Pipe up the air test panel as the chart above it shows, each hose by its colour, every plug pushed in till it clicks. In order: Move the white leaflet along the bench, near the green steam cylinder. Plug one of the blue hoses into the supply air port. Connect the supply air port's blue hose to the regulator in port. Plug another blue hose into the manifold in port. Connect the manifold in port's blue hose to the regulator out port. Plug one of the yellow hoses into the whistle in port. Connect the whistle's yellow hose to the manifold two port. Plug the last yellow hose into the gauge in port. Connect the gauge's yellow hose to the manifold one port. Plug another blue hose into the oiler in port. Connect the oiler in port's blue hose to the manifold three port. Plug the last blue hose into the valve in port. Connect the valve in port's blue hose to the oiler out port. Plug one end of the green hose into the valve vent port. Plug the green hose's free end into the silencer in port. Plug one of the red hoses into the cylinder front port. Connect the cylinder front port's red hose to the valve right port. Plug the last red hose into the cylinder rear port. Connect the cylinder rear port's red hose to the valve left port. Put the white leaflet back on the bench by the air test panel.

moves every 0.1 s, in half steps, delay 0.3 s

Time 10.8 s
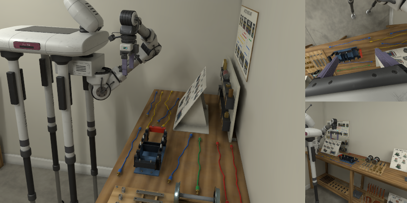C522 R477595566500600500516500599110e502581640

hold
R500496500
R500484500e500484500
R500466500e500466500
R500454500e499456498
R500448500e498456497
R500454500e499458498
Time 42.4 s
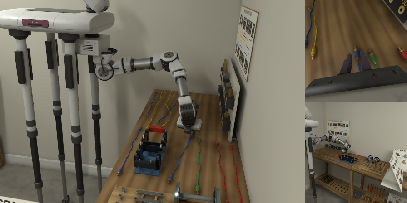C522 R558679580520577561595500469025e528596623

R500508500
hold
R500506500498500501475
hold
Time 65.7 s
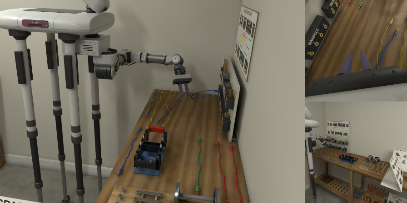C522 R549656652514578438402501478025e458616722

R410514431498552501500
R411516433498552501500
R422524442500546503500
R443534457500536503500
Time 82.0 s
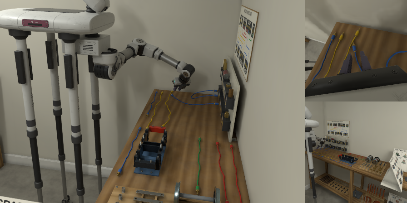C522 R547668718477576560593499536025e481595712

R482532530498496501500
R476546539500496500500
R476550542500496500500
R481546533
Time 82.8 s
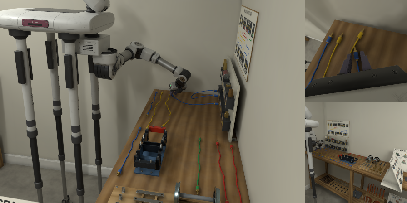C522 R541681728475577559592500539025e476602715

hold
hold
hold
hold
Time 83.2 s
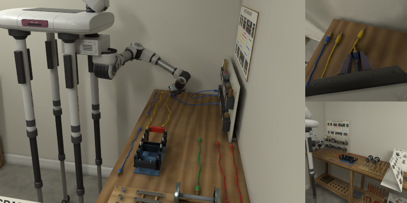C522 R541682728475576560592500539025e477603715

hold
R500510500497500500500
hold
hold
R500496500
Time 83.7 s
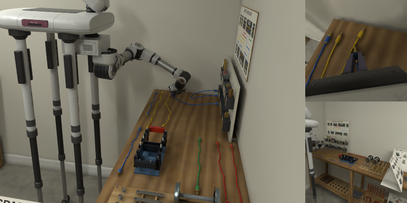C522 R541682728475576560592500539012e477603715

R500480500
R504456499500506500500
R509442496500512500500
R520444491500526500500
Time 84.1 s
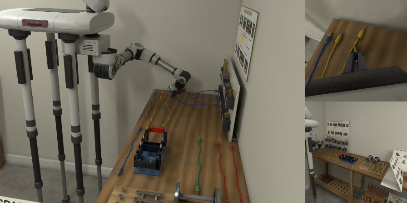C522 R541681728475577559592501539012e476601715

R531452485500540500500
R538458481500548500500
R541458478500550500500
R543460477500552500500
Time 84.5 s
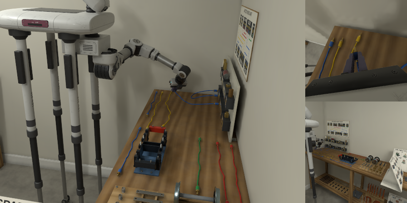C522 R544670726484577562597500525012e473593715

R545464473500552500500
R546466472500550500500
R546468472499550498500
R550472470499550498500e480502507
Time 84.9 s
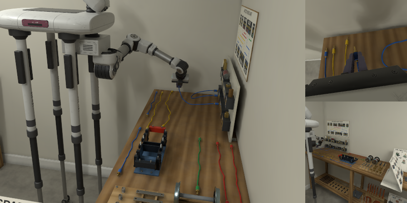C522 R553661722508577564599501487012e469587714

R550478467500550500500e483528514
R552486463500550500500e488530514
R552492463499552498500
R552496463500552500500
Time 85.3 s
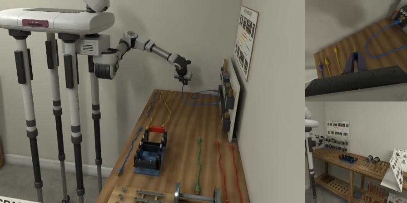C522 R564655715531577556588500452012e466587716

R551502464500550500500
R551510461499550498500
R548518461497550500500
R545522463498550501500
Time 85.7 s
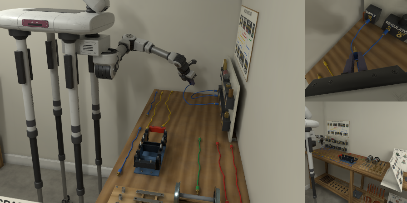C522 R575653707549577541563501423012e465590717

R542528463500552500500
R541532464499552498500
R537534466499550498500
R535536470500548500500
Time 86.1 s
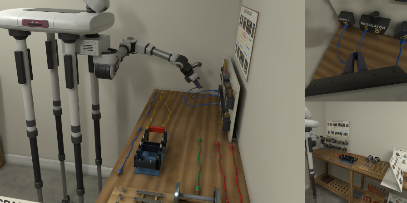C522 R587658698562577516525500403012e467596718

R535534470500544500500
R538528478500530500500
R540520487502514499500
R533512491
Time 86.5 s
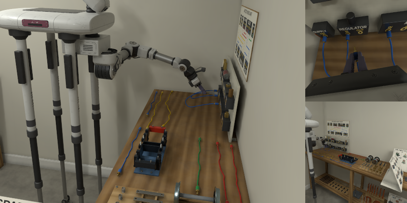C522 R594665692564577496494499400012e472604717

R523506494
R513502498500500500500
hold
R503500500
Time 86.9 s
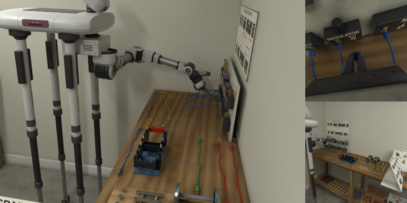C522 R601668689563577489484500401012e479608715

hold
R500500500
hold
R500500500
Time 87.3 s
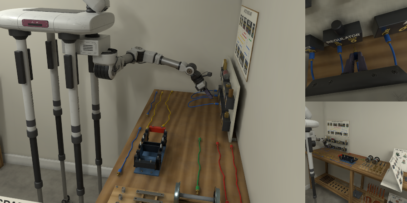C522 R603669689563577489484500401012e479609714

R510500498499502498500
R521500495500504497500
R524500495500502497500
R524500495
R524500495
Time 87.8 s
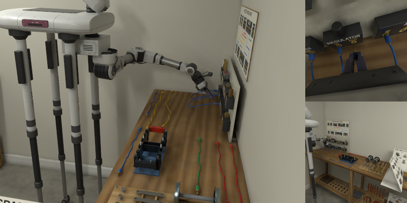C522 R605669689564576488482500402012e481610714

R524500495
R527500496
R525500497
R522502497
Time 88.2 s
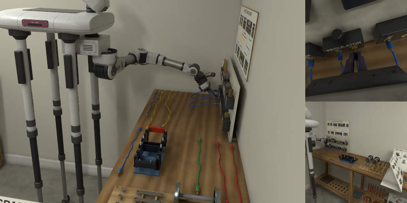C522 R609669688564576488482500402012e485611711

hold
R512500499
R507500500
R503500500
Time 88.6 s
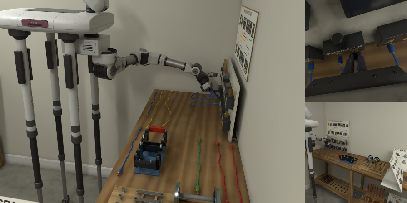C522 R611669687563577488482500402012e487611710

R498500501
R497500500
hold
hold
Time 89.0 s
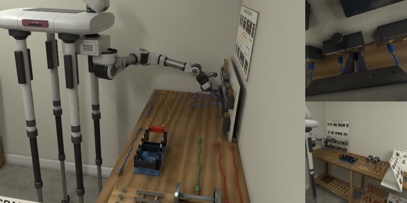C522 R611669687564576488482500402012e486611711

R498500501500502500513
hold
hold
hold
R497500500
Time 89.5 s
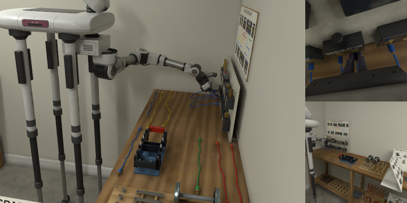C522 R611669687564576488482500402012e486611711

hold
R496494501
R487482502
R475468506500498500500
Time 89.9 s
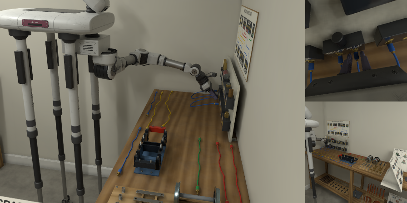C522 R610669687564576488482500402025e486611711

R465456510500496500500
R453456521500486500500
R440466537500470503500
R431476551500458503500
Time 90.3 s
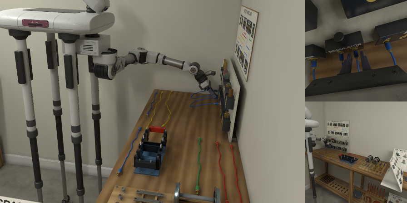C522 R607664688565576489483500401025e481607714

R428482558500452503500
R425488560498448504500e450450506
R422492560498446504500
R421494561499446506500
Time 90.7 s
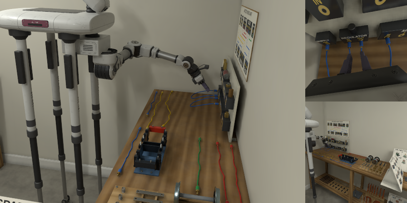C522 R593657697565576504507500400025e469596717

R421498561499448506500
R419502559498448504500
R418506558498446504500
R418508558498446504500
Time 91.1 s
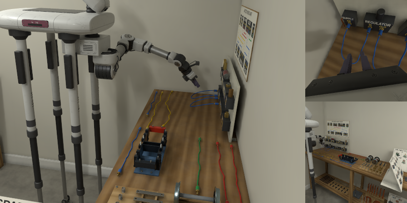C522 R576655710556578528545500411025e459588718

R418512558497446502500
R418516558497446502500e476490500
R420518556497446502500
R430526547497454502500
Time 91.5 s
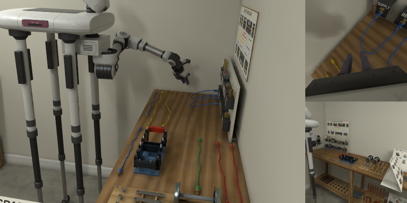C522 R558656722539580545576500435025e451586719

R445538534497466502500
R468542520500478503500
R487536509
R498526501
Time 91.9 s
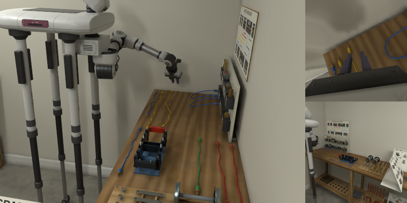C522 R542661733520582554594499466025e447586719

R500514497
hold
hold
hold
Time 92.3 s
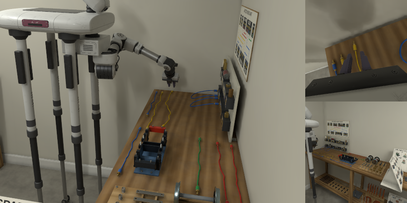C522 R540668735516582555596500472025e448589720

R503516518
R505534535498500501500
R507548544
R508550546
